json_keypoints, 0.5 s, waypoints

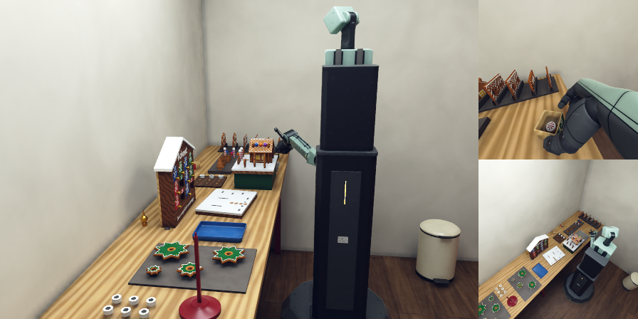R 653 366 905, 34 62 -71, 88 -48 0, 47, tips 19 11 149, 20 101 150, 8 53 90, -13 48 80. Base. Camera -1964 172 1611, 95 16 -28, 16 -99 -2
{"arm": {"points": [613.1, 291.6, 990.1, 624.1, 382.0, 905.1, 682.8, 349.9, 905.0], "thumb": [19.2, 10.9, 148.8], "index": [19.7, 101.3, 150.2], "middle": [8.0, 52.6, 89.9], "ring": [-13.4, 48.4, 79.9]}, "base": [0.0, 0.0, 0.000]}

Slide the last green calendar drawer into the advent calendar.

{"arm": {"points": [614.4, 294.1, 966.5, 625.3, 384.6, 881.5, 684.5, 352.2, 881.4], "thumb": [19.0, 11.3, 148.8], "index": [19.6, 101.5, 149.9], "middle": [7.5, 52.6, 89.9], "ring": [-13.4, 48.5, 79.6]}}
